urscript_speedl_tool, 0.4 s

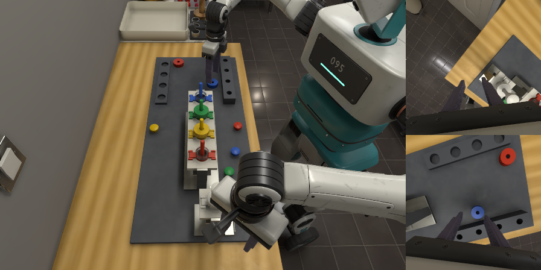R 52 697 853, 0 100 -1, 40 1 92, 64. L 85 582 176, 0 100 0, -76 0 65, 50. Base. Camera 777, 1 79 61, 100 -2 0

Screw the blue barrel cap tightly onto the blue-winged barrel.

speedl(in_tool([0.006, 0.030, 0.063, -0.01, 0.00, -0.31]), a=5) # right
rq_move(128) # right
speedl(in_tool([0.000, 0.000, 0.000, 0.00, 0.00, 0.00]), a=5) # left
rq_move(155) # left
set_base([0.000, 0.000, 0.000])
